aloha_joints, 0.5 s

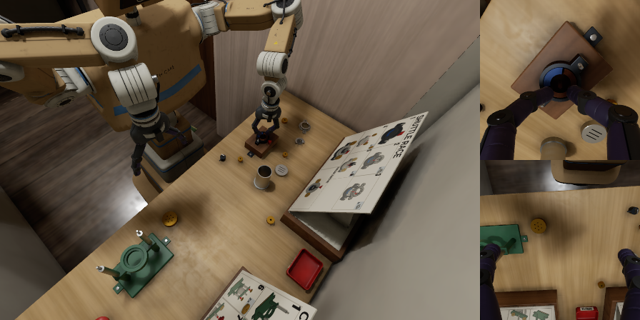R joints 146 15 -116 96 -76 50 75, 368 -176 285, 0 0 -100, 0 100 0, 126, tips 0 -74 146, 0 74 147. L joints 114 27 -115 101 -71 16 34, 407 226 84, 0 0 -100, 63 77 0, 13, tips 0 15 146, 0 -14 146. Torso joints 440. Base. Camera 745 -291 832, -35 40 -85, 69 72 6
[1.988, 0.463, -2.012, 1.766, -1.241, 0.276, 0.588, 0.11, 0.000, 0.015, 0.146, 0.000, -0.014, 0.146, 2.547, 0.269, -2.031, 1.684, -1.323, 0.868, 1.310, 1.00, 0.000, -0.074, 0.146, 0.000, 0.074, 0.147, 0.440, 0.000, 0.000, 0.000]

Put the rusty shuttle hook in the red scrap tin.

[1.952, 0.462, -2.022, 1.759, -1.223, 0.243, 0.593, 0.10, 0.000, 0.015, 0.146, 0.000, -0.015, 0.147, 2.547, 0.268, -2.032, 1.683, -1.323, 0.869, 1.309, 1.00, 0.000, -0.074, 0.146, 0.000, 0.074, 0.147, 0.440, 0.000, 0.000, 0.000]
